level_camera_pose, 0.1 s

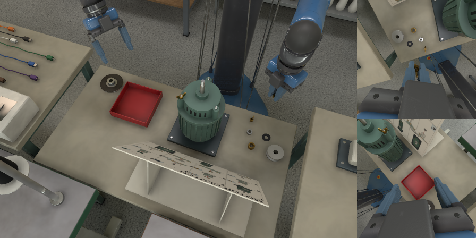R -209 611 600, 30 87 -40, -80 0 -59, 80. L 275 665 470, 0 100 -1, -61 1 79, 12. Base. Camera 914, -2 86 50, 100 3 0
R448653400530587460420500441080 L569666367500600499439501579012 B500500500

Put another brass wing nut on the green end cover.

L556664365500600500439500579000
